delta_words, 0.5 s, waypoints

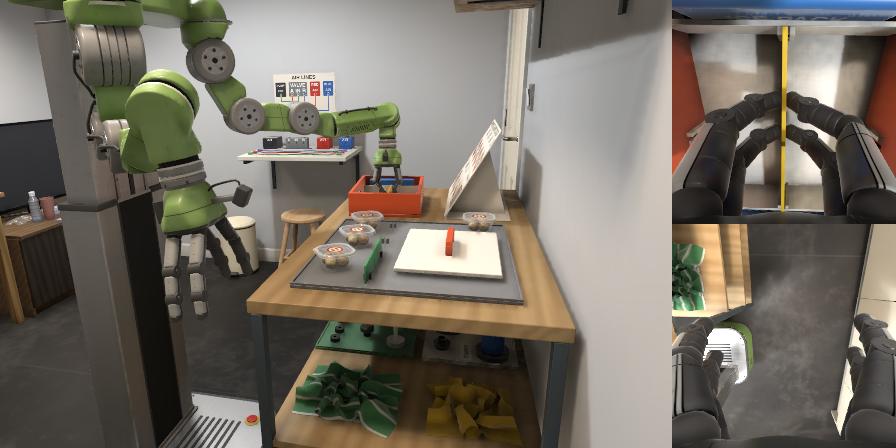R -180 273 635, 17 98 -4, -21 0 -98, 126, tips 18 -74 147, 18 74 147, -18 74 147, -18 -74 147. L 163 364 1594, -1 99 -14, -98 2 21, 0, tips 18 7 146, 18 -8 146, -18 -7 146, -18 8 146. Base. Camera 412, -1 28 96, 100 3 0

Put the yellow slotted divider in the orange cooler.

R right 0 L down 2 tipaway 0 open 10t500508500i500493500m500492500r500507500 B500500500
